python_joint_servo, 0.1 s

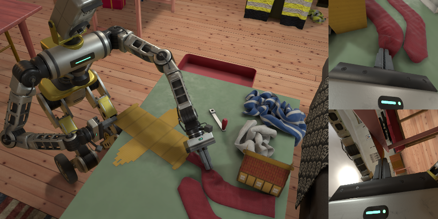R joints 0 33 -27 119 -70 52 -158, 303 -1 722, 2 100 -1, -13 -1 -99, 1. L joints 90 12 -117 41 -93 20 29, 764 117 737, 78 -22 -58, -27 -96 1, 3. Torso joints 192. Base. Camera 1144 -462 1663, -54 49 -68, 67 74 0
right.servo_j([-0.008, 0.570, -0.476, 2.073, -1.228, 0.911, -2.762])
right.gripper.move(0.001)
left.servo_j([1.574, 0.210, -2.048, 0.720, -1.624, 0.352, 0.513])
left.gripper.move(0.003)
torso.move(0.192)
base.move(0.000, 0.000, 0.000)

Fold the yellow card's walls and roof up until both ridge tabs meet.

right.servo_j([-0.012, 0.575, -0.478, 2.079, -1.231, 0.914, -2.757])
right.gripper.move(0.000)
left.servo_j([1.517, 0.140, -1.981, 0.540, -1.541, 0.362, 0.359])
left.gripper.move(0.004)
